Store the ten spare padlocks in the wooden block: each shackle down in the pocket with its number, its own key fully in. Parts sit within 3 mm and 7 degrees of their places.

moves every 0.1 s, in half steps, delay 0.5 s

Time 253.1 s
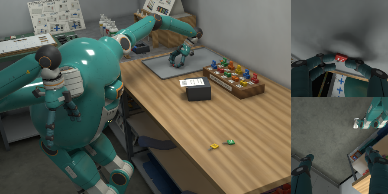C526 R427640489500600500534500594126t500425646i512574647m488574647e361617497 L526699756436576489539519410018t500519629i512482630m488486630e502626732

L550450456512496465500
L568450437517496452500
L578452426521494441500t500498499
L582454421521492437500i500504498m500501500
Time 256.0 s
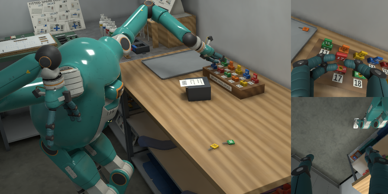C526 R427640489500600500534500594126t500425646i512574647m488574647e361617497 L587676701572563529553477418016t500518630i512483632m488489630e496609731

hold
hold
L500500500
hold
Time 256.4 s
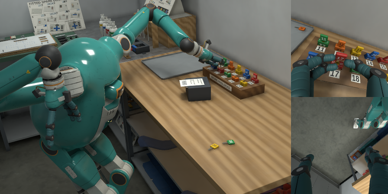C526 R427640489500600500534500594126t500425646i512574647m488574647e361617497 L586678697577557529549477416016t500518630i512483632m488489630e498613731

hold
L500502500501504502500
L500504500502512504500
L500506500502512504500
L501508502501506502500
L502510499
L499510498
L499510498500502500500
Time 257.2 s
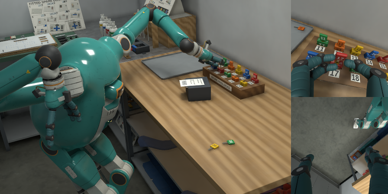C526 R427640489500600500534500594126t500425646i512574647m488574647e361617497 L586679697577557528548477415016t500519630i512483632m488489630e498613731

L499510498
L500510500
L500510500
L499510498500502500500
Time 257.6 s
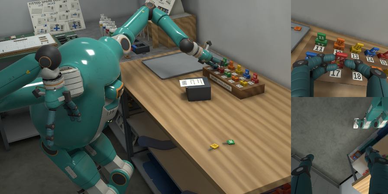C526 R427640489500600500534500594126t500425646i512574647m488574647e361617497 L586680697577558524544479413016t500519630i512483632m488489630e497612731

L497512499
L497508499
L499504498
hold
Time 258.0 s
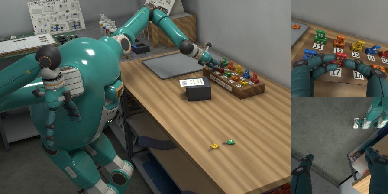C526 R427640489500600500534500594126t500425646i512574647m488574647e361617497 L586683696578558524543479412016t500519630i512483632m488489630e497613731

hold
hold
Lt500499499i500502499
Lt500500501i500501500
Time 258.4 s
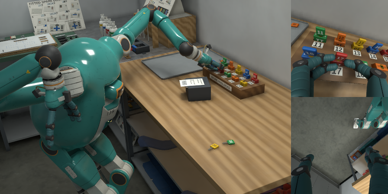C526 R427640489500600500534500594126t500425646i512574647m488574647e361617497 L586685696578558523542479412016t500519630i512483632m488489630e498614731

Lt500502500i500498500m500498500
Lt500503500i500497500m500497500
Lt500504499i500495500m500495500
Lt500504499m500491500
Lt500502499i500497499
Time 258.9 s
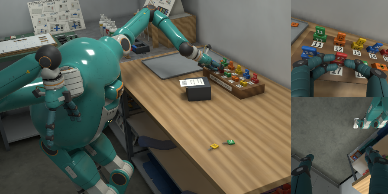C526 R427640489500600500534500594126t500425646i512574647m488574647e361617497 L586685696578558523542479412016t500519630i512483632m488489630e498614731

Li500499499
hold
hold
L498498501m500499500
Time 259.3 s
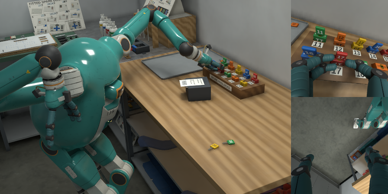C526 R427640489500600500534500594126t500425646i512574647m488574647e361617497 L586685696578558523542479412021t500522630i512480632m488486630e498614731

L497494499
L495484498
L495472498
L491456495
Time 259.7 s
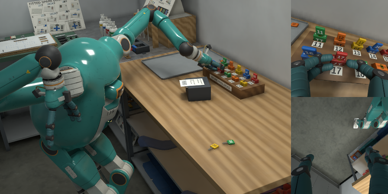C526 R427640489500600500534500594126t500425646i512574647m488574647e361617497 L586685696578558523542479412028t500524629i512478631m488479630e498614731

L486442489
L478442477
L467452463
L465466459
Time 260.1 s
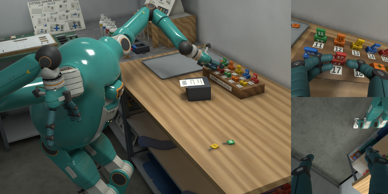C526 R427640489500600500534500594126t500425646i512574647m488574647e361617497 L585682696578558523542479412029t500524629i512478631m488478630e497613731

L470482465
L481494478
L493498490
hold
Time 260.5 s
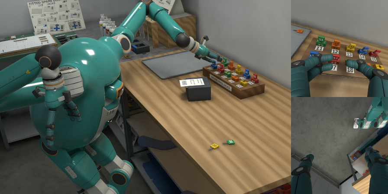C526 R427640489500600500534500594126t500425646i512574647m488574647e361617497 L579670691578558523542479412029t500524629i512478631m488478630e493604730

hold
hold
B502498500
B508493499
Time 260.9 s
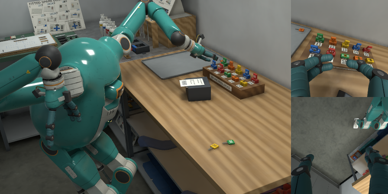C526 R427640489500600500534500594126t500425646i512574647m488574647e361617497 L575667685578558523542479412029t500524629i512478631m488478630e493604730

B515486499
B522479498
B528473497
B532469497
B533468497
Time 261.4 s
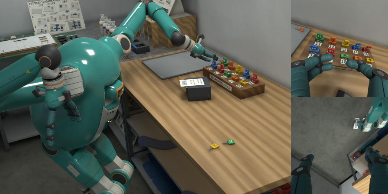C526 R427640489500600500534500594126t500425646i512574647m488574647e361617497 L575667685578558523542479412029t500524629i512478631m488478630e493604730

B533468497
B530471497
B526475497
B520481498
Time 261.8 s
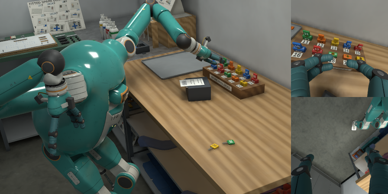C526 R432640476500600500535500594126t500425646i512574647m488574647e366617486 L582667671578558522541479412029t500524629i512478631m488478630e499604718

B513487499
hold
L497500504
hold
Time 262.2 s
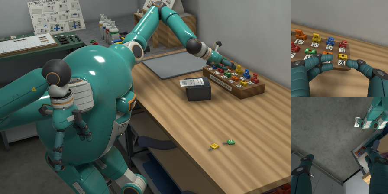C526 R440641457500600501536500593126t500425646i512574647m488574647e374617469 L591667651578558522541479411029t500524629i512478631m488478630e509604700

hold
hold
hold
hold
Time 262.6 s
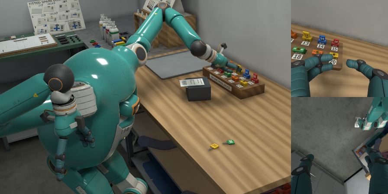C526 R442641451500600501536499593126t500425646i512574647m488574647e377617461 L594667645578558522541479411029t500524629i512478631m488478630e513604691

hold
L497502484499500507500t500501500i500498500m500498500
L492506464497500517500
L486512438496500529500
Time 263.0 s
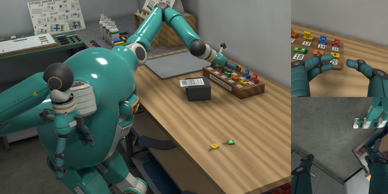C526 R442641452500600500536500593126t500425646i512574647m488574647e377617462 L594667645578558522540479411029t500524629i512478631m488478630e513604692

L481518414493502541500t500501500
L477524396490502549500
L473524387492502553500
L471524381491504555500e596570399
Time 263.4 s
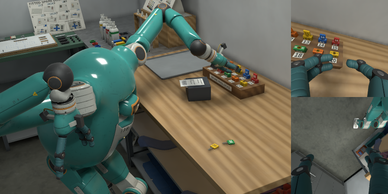C526 R442640452500600500536500593126t500425646i512574647m488574647e377617461 L593668643576562521541480411030t500524629i512477631m488477630e514606692

L471526381492504557500e581524395
L471526383491504555500e566494400
L472524385490502553500e553484402
L473526387488502554500e544496402
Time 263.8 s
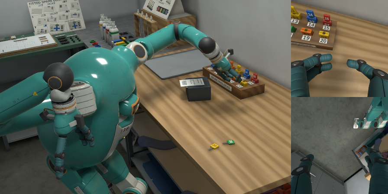C526 R442640452500600500536500593126t500425646i512574647m488574647e377617461 L588673624552584516546488412032t500525629i512476631m488476630e530628686

L474528384486502555500e537508396
L475532386488502554500e528526392
L475528386487502552500e520526387
L474532388487502552500e508526386
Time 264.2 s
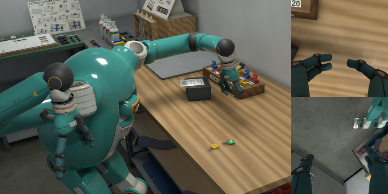C526 R442640452500600500536500593126t500425646i512574647m488574647e377617461 L581679598513599509545503411032t500525629i512476631m488476630e549636664

L476534397485500549500
L480536415487500539500
L485538441493500528500
L493532466496500515500
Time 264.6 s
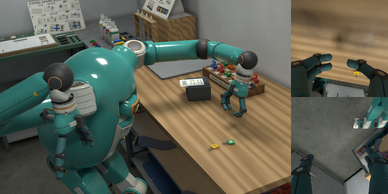C526 R442640452500600500536500593126t500425646i512574647m488574647e377617461 L574685572471596501541513410032t500525629i512476631m488476630e557638640

L499522487498500505500
L501512497
hold
hold
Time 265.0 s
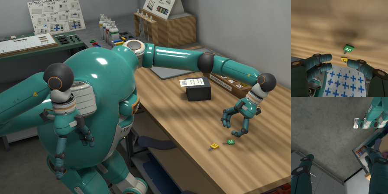C526 R442640452500600500536500593126t500425646i512574647m488574647e377617461 L568692551440580494534518408032t500525629i512476631m488476630e557645615

hold
hold
L500506500
L499514498500502500500
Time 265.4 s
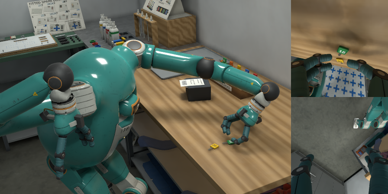C526 R442640452500600500536500593126t500425646i512574647m488574647e377617461 L567696548436577493533519407032t500525629i512476631m488476630e555648608

L499520498501504502500
L502522499t500496500i500505500m500504500
L502518499t500495500m500510500
L500512500i500505500m500505500
Lt500497500i500505500m500505500
Li500505500m500504500
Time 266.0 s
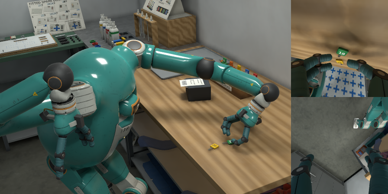C526 R442640452500600500536500593126t500425646i512574647m488574647e377617461 L567698548436577493533519407032t500525629i512476631m488476630e555648607

Lt500498500i500505500
Lt500497500i500505500m500502500
Lt500500499i500502499
Lt500498498i500503498m500501499
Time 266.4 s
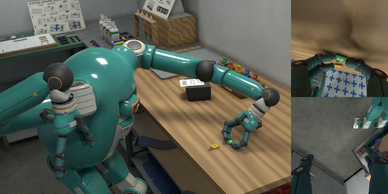C526 R442640452500600500536500593126t500425646i512574647m488574647e377617461 L567701547436576494531519407022t500520629i512480631m488483631e554650605

Li500504498m500502499
L500496500t500497499i500505499m500503499
L501486502499500498500
L503472516500500496500
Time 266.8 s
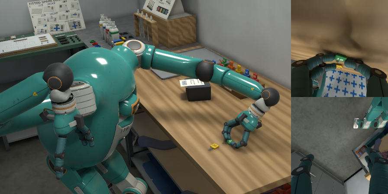C526 R442640452500600500536500593126t500425646i512574647m488574647e377617461 L567701548436576494531520407018t500519630i512482631m488486631e554650605

L506464537504500489500t500498499i500503499m500499500
L512466567507498481500
L517472592510496473500
L518476609511496468500
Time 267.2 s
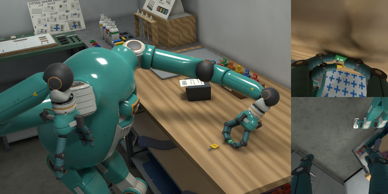C526 R442640452500600500536500593126t500425646i512574647m488574647e377617461 L567701548436576494531519407017t500519629i512482631m488488630e554650605

L519478615512496465500
L520478617512496464500
L518478618512496464500i500504498m500501500
L518480618512496465500t500497499
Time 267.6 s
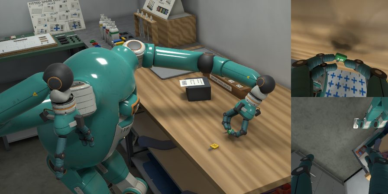C526 R442640452500600501536500593126t500425646i512574647m488574647e377617461 L569694559445584497535519408017t500519629i512482631m488488630e557646617

L520480617512494465500
L520480617512494464500
L520480617512494464500
L518482618510496464500t500498499i500503499
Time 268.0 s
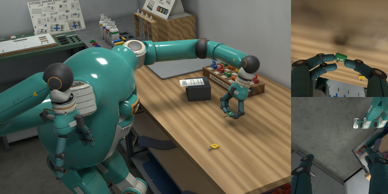C526 R442640452500600501536500593126t500425646i512574647m488574647e377617461 L574689584471596503543516411017t500519629i512482631m488487630e556638644

L520482617509496463500
L520482619509494463500m500499500
L520482619509494463500
L520482619509496463500
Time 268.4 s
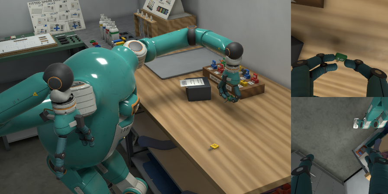C526 R442640452500600501536500593126t500425646i512574647m488574647e377617461 L579685610498599511551510414016t500519629i512482631m488488630e547629667

L518482618509496463500
L518482618506494462500e406440526
L520482617506494462500e414448519
L519486615506496462500e425456509
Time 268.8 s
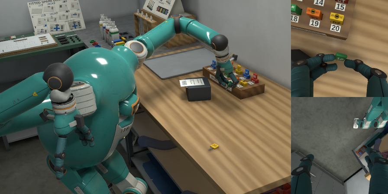C526 R442640452500600501536500593126t500425646i512574647m488574647e377617461 L585680640529594519556500417017t500519629i512482631m488488630e525615688

L518490609505498464500e440466504
L513502589504498471500m500501500
L510510564503498479500
L505516535t500497499i500504499
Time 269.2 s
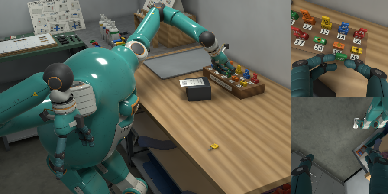C526 R442641452500600500536500593126t500425646i512574647m488574647e377617461 L589676663551583525557489419017t500519629i512483631m488487630e509605694

L502516514500498496500t500498499i500503499
hold
L502502499502500499500
hold
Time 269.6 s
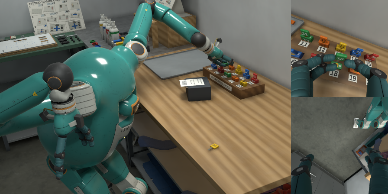C526 R442640452500600500536500593126t500425646i512574647m488574647e377617461 L593675684568567528555479419017t500519629i512483631m488488630e496598696

hold
hold
L497500493500502500500
L493502486502506499500
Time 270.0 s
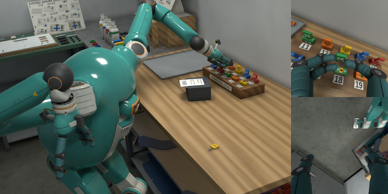C526 R442640452500600500536500593126t500425646i512574647m488574647e377617461 L594677687571564529554477419016t500519630i512483631m488488630e497598696

L490502478504510498500
L487504473504512498500
L490504478502510499500
L497504488
hold
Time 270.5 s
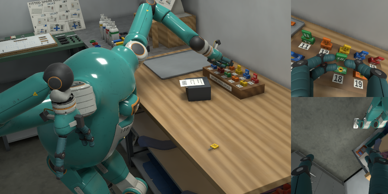C526 R442640452500600500536500593126t500425646i512574647m488574647e377617461 L594677686571564529553477418016t500519630i512483631m488488630e497598696

L499502498
hold
hold
hold
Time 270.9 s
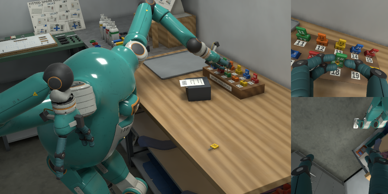C526 R442640452500600500536500593126t500425646i512574647m488574647e377617461 L591678682574563525547479414016t500519630i512483631m488488630e496598696

L500500500501500497500
L500504500
L500506500
L500508500
L500510500
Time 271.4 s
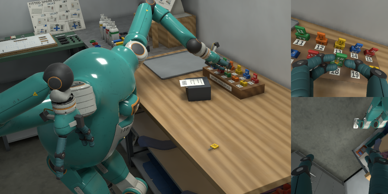C526 R442640452500600500536500593126t500425646i512574647m488574647e377617461 L591678681574563524547479414016t500519630i512483631m488488630e496598696

L500512500500502500500
L500512500
L502510499
L502510499
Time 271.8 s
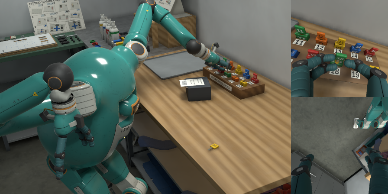C526 R442640452500600500536500593126t500425646i512574647m488574647e377617461 L591679681575562525546478414016t500519630i512483631m488488630e496599696

L502510499500502500500
L500510500
L500510500
L502508499
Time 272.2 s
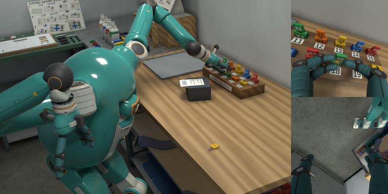C526 R442640452500600500536500593126t500425646i512574647m488574647e377617461 L591681681575562524546478414016t500519630i512483631m488488630e497599696

hold
hold
hold
Lt500499499i500501499
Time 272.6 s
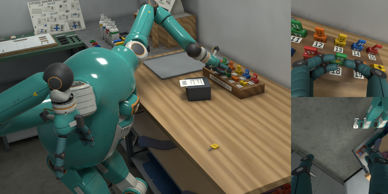C526 R442640452500600500536500593126t500425646i512574647m488574647e377617461 L592684681575562523545478413016t500519630i512483631m488488630e498600696

Lt500501500i500501500
Lt500502500i500498500m500498500
Lt500503500i500497500m500497500
Lt500504500i500495500m500495500
Lm500492501
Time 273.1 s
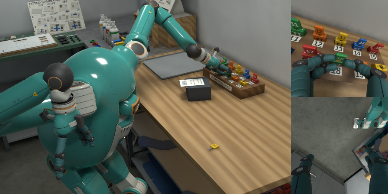C526 R442640452500600500536500593126t500425646i512574647m488574647e377617461 L592685681575562523545478413016t500519630i512483631m488488630e499601696

hold
Lm500495501
hold
hold
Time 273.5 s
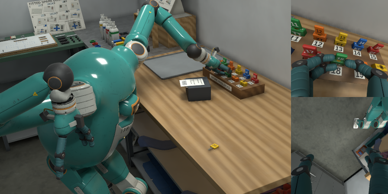C526 R442640452500600500536500593126t500425646i512574647m488574647e377617461 L592685681575562523545478413021t500521630i512481631m488486630e499601696

L498498501m500499500
L497494499t500499500
L495486498
L495474498
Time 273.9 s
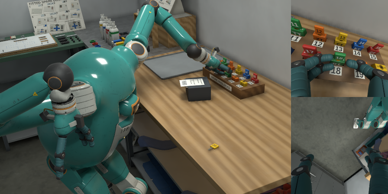C526 R442640452500600500536500593126t500425646i512574647m488574647e377617461 L592685681575562523545478413028t500524630i512478631m488480630e499601696

L495458498t500502500i500499500m500498500
L495442498
L499436512
L505444529501498502500
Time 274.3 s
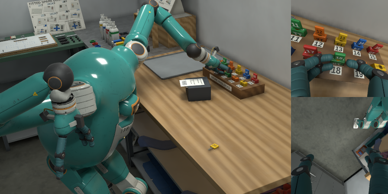C526 R442640452500600500536500593126t500425646i512574647m488574647e377617461 L592684681575562523545478413028t500523630i512478631m488478631e499601696

L511464557502496504500e480482494
L518488585501494506500e493490494
L521506605502494508500e510494493
L521516616504492509500e523498493
